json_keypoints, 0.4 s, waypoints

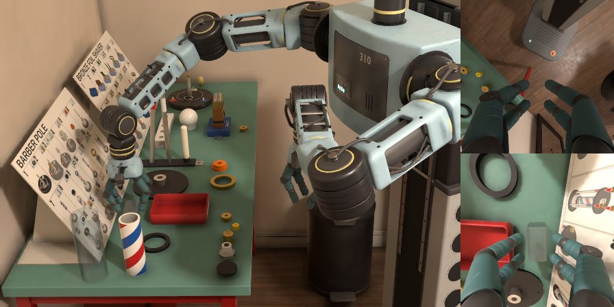R 549 -332 49, 0 0 -100, 93 -37 0, 41, tips 19 -29 131, 19 29 131, -19 29 131, -19 -29 131. L 234 0 158, 0 0 -100, -44 90 0, 22, tips 19 19 131, 19 -20 131, -19 -19 131, -19 19 131. Base. Camera 822 1059 906, -32 -82 -47, -92 39 -5
{"right": {"points": [549.3, -332.5, 168.8, 520.5, -320.6, 48.9, 577.4, -343.3, 48.6], "thumb": [18.5, -28.6, 131.5], "index": [18.6, 28.8, 131.1], "middle": [-18.6, 28.5, 131.0], "ring": [-18.6, -28.5, 131.2]}, "left": {"points": [233.9, -0.1, 277.8, 224.6, 18.7, 157.8, 243.2, -19.3, 157.8], "thumb": [18.5, 18.8, 130.8], "index": [18.6, -19.6, 130.9], "middle": [-18.6, -18.9, 131.2], "ring": [-18.6, 19.0, 131.2]}, "base": [0.0, 0.0, 0.000]}

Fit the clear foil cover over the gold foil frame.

{"right": {"points": [550.2, -332.4, 151.7, 522.0, -320.7, 31.8, 578.5, -343.1, 31.7], "thumb": [18.5, -28.5, 131.4], "index": [18.6, 29.0, 131.0], "middle": [-18.6, 28.6, 131.0], "ring": [-18.6, -28.6, 131.1]}, "left": {"points": [233.9, -0.2, 277.7, 224.6, 18.7, 157.7, 243.2, -19.5, 157.8], "thumb": [18.6, 19.7, 130.9], "index": [18.6, -19.9, 130.8], "middle": [-18.6, -19.0, 131.4], "ring": [-18.6, 18.5, 131.2]}, "base": [0.0, 0.1, 0.000]}
